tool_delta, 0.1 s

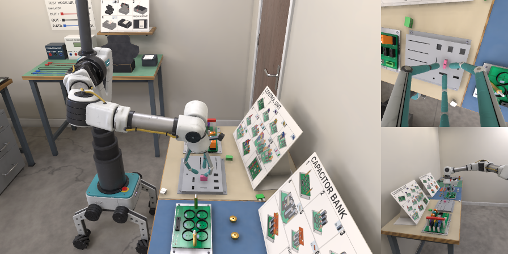R 34 727 894, 8 97 22, -37 24 -90, 30, tips 0 -22 200, 19 11 200, -19 11 199. Base. Camera 799, -1 51 86, 100 2 0

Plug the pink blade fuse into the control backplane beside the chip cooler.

R497500502484508472500t500501500i499500500m500500500
